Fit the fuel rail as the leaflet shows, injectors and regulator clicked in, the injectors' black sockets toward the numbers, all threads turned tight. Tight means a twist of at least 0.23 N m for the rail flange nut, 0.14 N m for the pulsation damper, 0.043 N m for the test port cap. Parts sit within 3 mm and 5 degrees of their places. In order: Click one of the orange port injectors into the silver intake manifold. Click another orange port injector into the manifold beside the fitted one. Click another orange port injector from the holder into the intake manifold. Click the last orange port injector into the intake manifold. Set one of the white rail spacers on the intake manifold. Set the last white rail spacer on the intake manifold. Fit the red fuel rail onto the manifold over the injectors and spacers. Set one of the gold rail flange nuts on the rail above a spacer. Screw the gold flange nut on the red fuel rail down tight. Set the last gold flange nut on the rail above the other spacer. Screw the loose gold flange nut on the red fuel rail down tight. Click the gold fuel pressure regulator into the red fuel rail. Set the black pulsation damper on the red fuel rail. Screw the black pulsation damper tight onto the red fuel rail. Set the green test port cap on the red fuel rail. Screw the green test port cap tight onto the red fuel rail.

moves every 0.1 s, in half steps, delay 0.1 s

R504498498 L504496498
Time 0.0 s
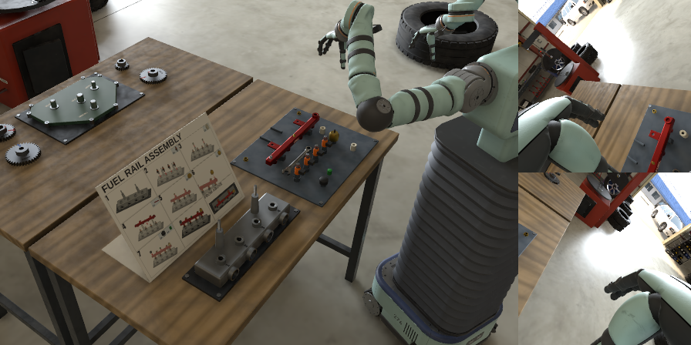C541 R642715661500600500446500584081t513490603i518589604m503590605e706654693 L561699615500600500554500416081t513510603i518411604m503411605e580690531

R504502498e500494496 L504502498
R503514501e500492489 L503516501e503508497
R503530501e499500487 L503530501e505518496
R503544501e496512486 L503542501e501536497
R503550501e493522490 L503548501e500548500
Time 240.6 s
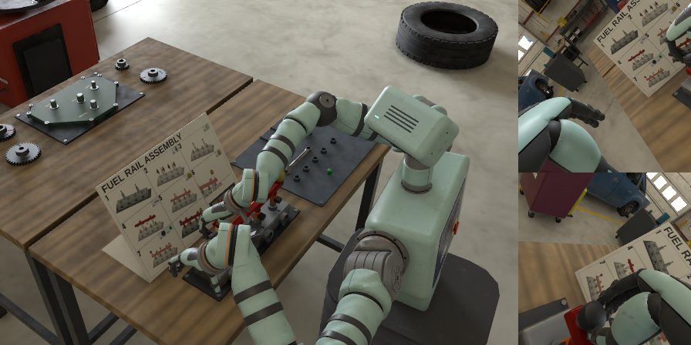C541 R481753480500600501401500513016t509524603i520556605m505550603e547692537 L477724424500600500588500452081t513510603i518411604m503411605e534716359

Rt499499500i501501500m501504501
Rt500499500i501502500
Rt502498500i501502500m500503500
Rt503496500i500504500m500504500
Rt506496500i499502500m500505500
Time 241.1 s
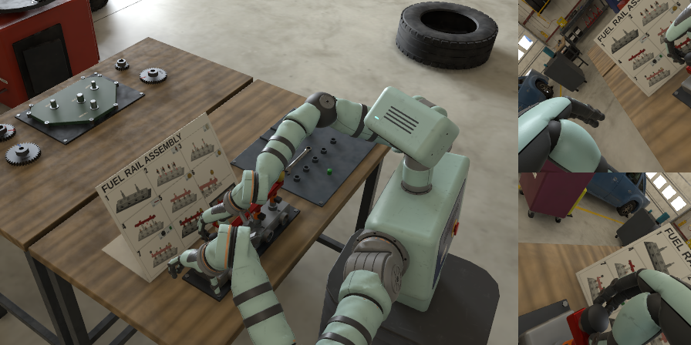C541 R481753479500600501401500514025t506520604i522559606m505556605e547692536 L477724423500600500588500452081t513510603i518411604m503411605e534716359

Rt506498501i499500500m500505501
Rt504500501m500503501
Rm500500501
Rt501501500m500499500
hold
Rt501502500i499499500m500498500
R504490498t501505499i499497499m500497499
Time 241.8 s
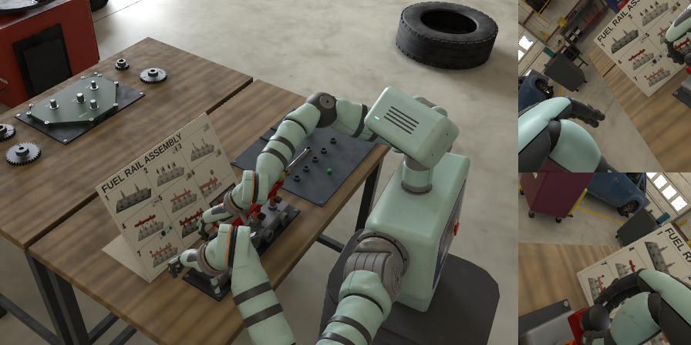C541 R481753479500600500401500514029t512518604i521560606m505560605e547692536 L477724423500600500588500452081t513510603i518411604m503411605e534716359

R506480498500502500500t501511498i499494499m500495499
R506470499500500500500t500501500i500499500m500501500
R511464504500494500500m500501500
R529468516500486500500i500501500
R548478531500480500500i500501500
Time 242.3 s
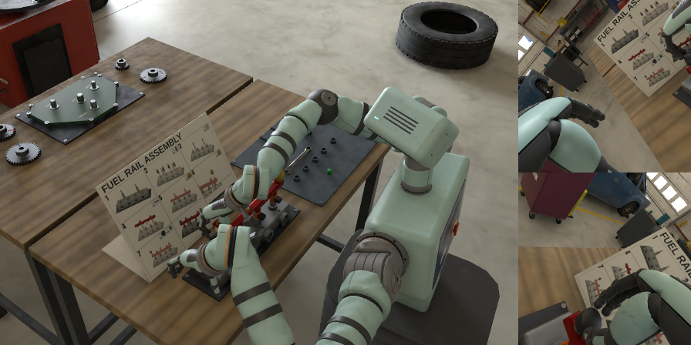C541 R482748479501600500401500512024t513521604i520558605m505559605e548689537 L477724423500600500588500452081t513510603i518411604m503411605e534716359

R567490549500472500500
R581500561500464500500
R584508568499462498500
R582514569499462498500
R580518570499462498500
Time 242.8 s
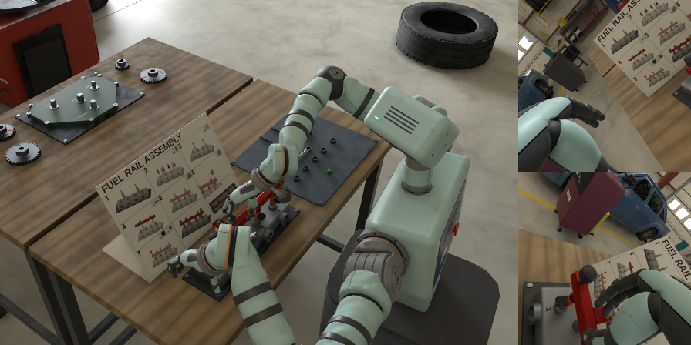C541 R500746492499600500401499484026t513521604i520559605m505559605e555686562 L477724423500600500588500452081t513510603i518411604m503411605e534716359

R579520572501460497500
R578522573501460497500
R577524576499462498500
R573524577499462498500
R571524578502462499500
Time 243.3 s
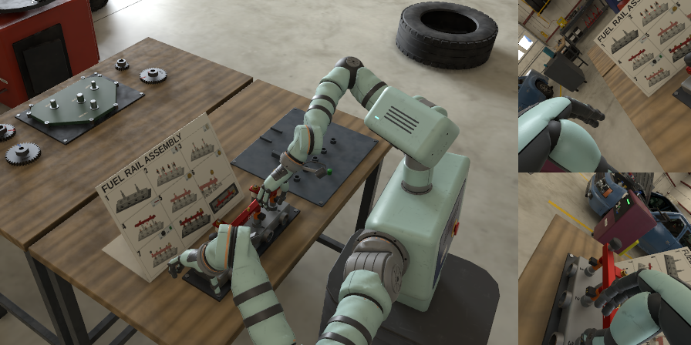C541 R520752512499600500414499450026t513521604i520559605m505559605e573695590 L477724423500600500588500452081t513510603i518411604m503411605e534716359

R569526579502466499500
R567528580499472498500
R564528581499484498500
R563528584
R561530585
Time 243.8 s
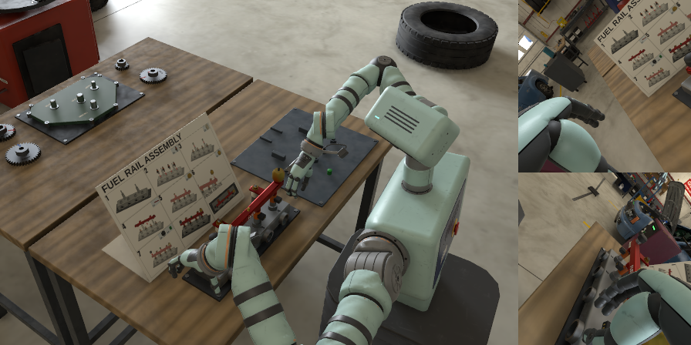C541 R538760534499600500430499428026t513521604i520559605m505559605e601703606 L477724423500600500588500452081t513510603i518411604m503411605e534716359

R559532586
R555532587
R553530588
R549530588
R547534589
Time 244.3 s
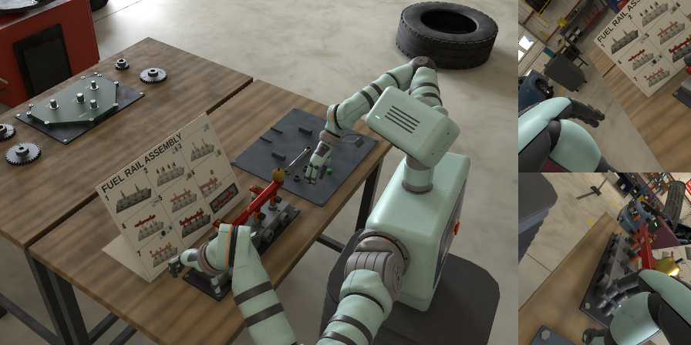C541 R554769557499600499430499428026t513521604i520559605m505559605e631703607 L478724423500600500588500452081t513510603i518411604m503411605e534716359

R542534586
R538532584
R532530573
R525526559
R520522546
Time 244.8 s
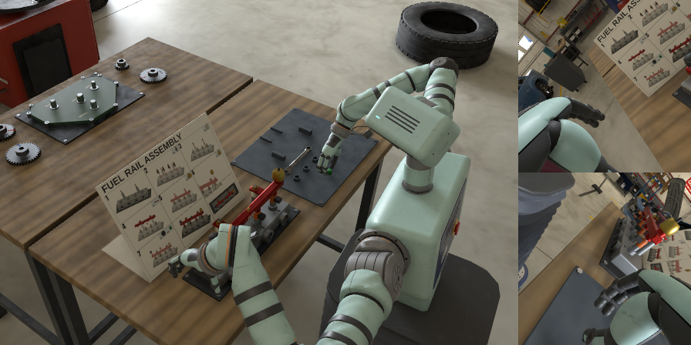C541 R564778580500600499430499428026t513521604i520559605m505559605e643701604 L478724423500600500588500452081t513510603i518411604m503411605e534716359

R513520536
R508520523
R506520513
R505518507
R503516501
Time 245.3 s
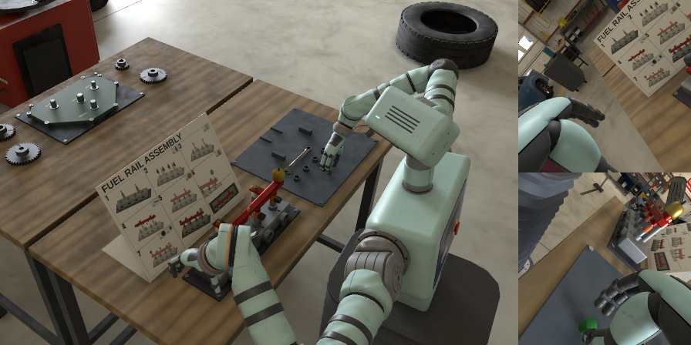C541 R567785589500600499431499428026t513521604i520559605m505559605e643703604 L477724423500600500588500452081t513510603i518411604m503411605e534716359

R502512499
R502508499
hold
hold
R502498499
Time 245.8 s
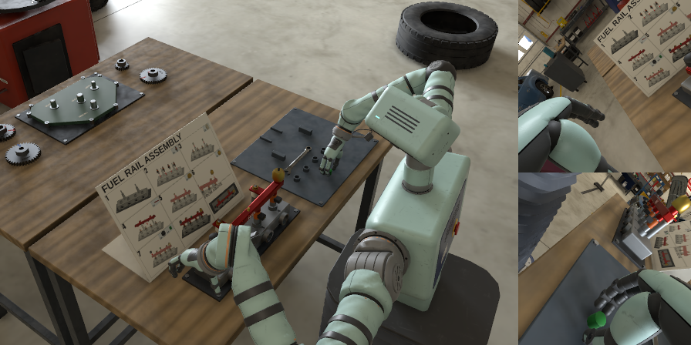C541 R568788589500600500431500428026t513521604i520559605m505559605e642705605 L478724423500600500588500452081t513510603i518411604m503411605e534716359

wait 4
R499498498
hold
hold
R501496502t500501500i500498500m500499500
R501498502t500505500i500495500m500495500
hold
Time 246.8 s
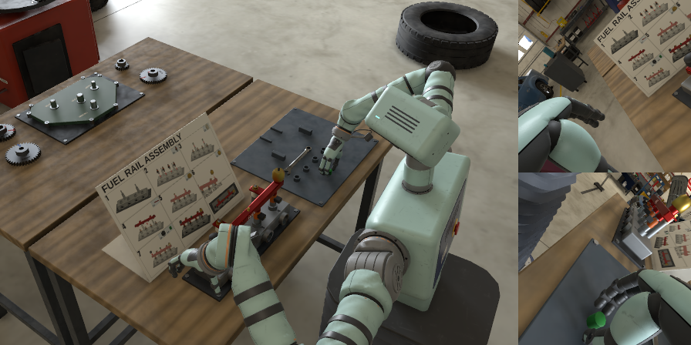C541 R567788589500600500431500428025t513521604i520558605m505559605e642705605 L477724423500600500588500452081t513510603i518411604m503411605e534716359

R503498501t500504500i500495500m500495500
Rt500504500i500495500m500495500
Rt500504500i500495500m500495500
Rt500504500i500495500m500495500
Rt500499500i500499500m500495500
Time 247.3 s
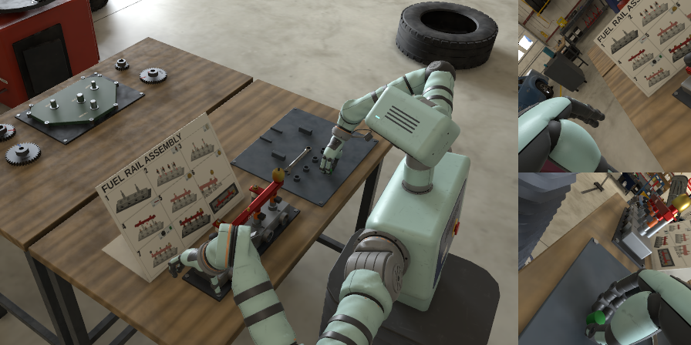C541 R567789590500600500431500428012t513527604i520551606m505551605e642705605 L478724423500600500588500452081t513510603i518411604m503411605e534716359

Rt500503499i500498499m500499499
Rt501508498i499497499m500499499
hold
Ri499497499m500498499
Ri499495498m500497498
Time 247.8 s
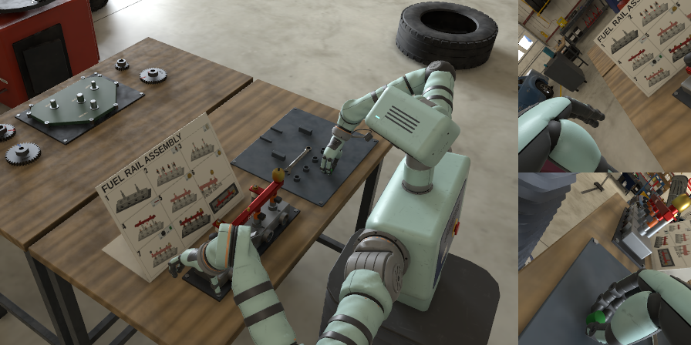C541 R567789590500600500431500428009t513528604i520550606m506550605e642705605 L477724423500600500588500452081t513510603i518411604m503411605e534716359

Rt501507498
hold
hold
R502486499t501508498
R500474496t501508497m499497499
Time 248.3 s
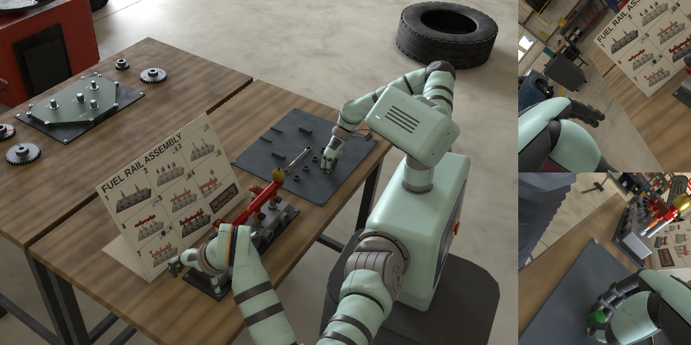C541 R567789590500600500431500428009t513528604i520549605m506550605e642705605 L478724423500600500588500452081t513510603i518411604m503411605e534716359

R498464481
R493460464
R485458445t501508498m500496499
R478456429500498500500
R470456417t501509497i499494498e470494506
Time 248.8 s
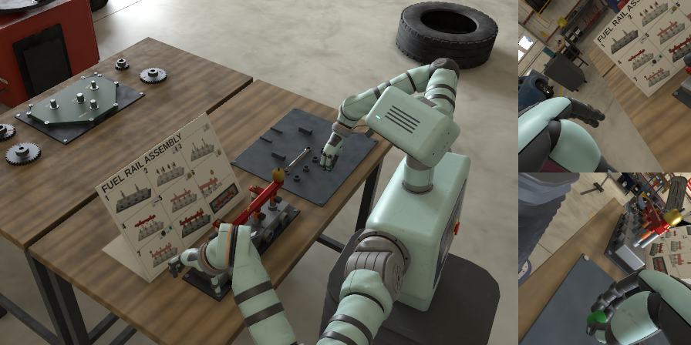C541 R565780582500600500430500428008t513528604i520550605m505549605e644702604 L478724423500600500588500452081t513510603i518411604m503411605e534716359

R464456411t501510497e459498511
R458458409
R455460411m500496498
R449460413
R446462416
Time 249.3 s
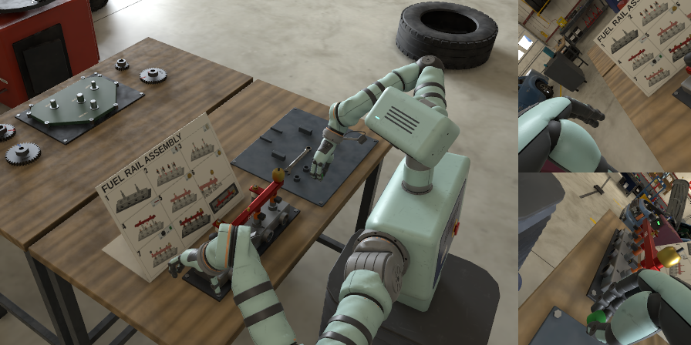C541 R554769559500600501431501427008t513529604i520549605m505549605e631702607 L477724423500600500588500452081t513510603i518411604m503411605e534716359

R443464418
R439464420
R436464423498500501500e392490482
R433464427e393484470
R428466431498500501500
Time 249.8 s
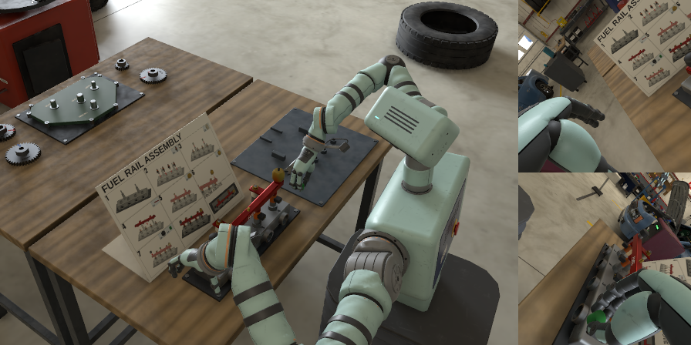C541 R537759536501600500431501427008t513529604i520549605m505549605e602702606 L477724423500600500588500452081t513510603i518411604m503411605e534716359

R426468434
R423470438
R422470440
R426474449
R432480460
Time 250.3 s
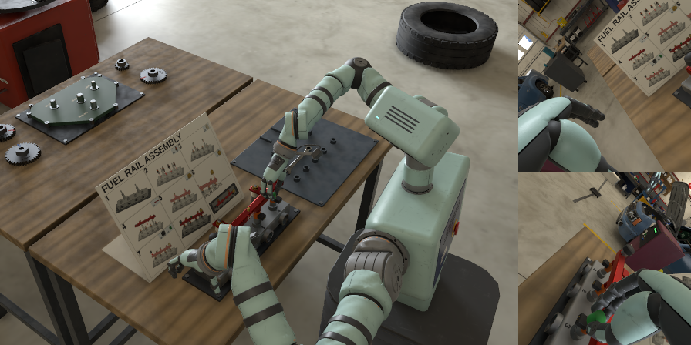C541 R516751517501600500432501427008t513529604i520549605m505549605e575698593 L477724423500600500588500452081t513510603i518411604m503411605e534716359

R443488470
R457496482498500501500
R477506492
R496512500
hold
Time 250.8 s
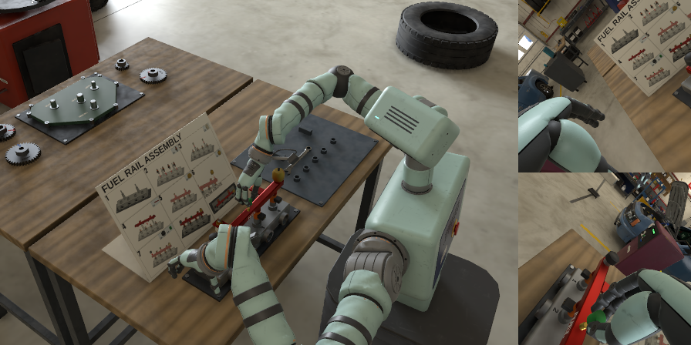C541 R502749509501600500432501427008t513529604i520549605m505549605e564699583 L477724423500600500588500452081t513510603i518411604m503411605e534716359

R503500503
R503498501
hold
R503498501499500503500
R503502503495500504500
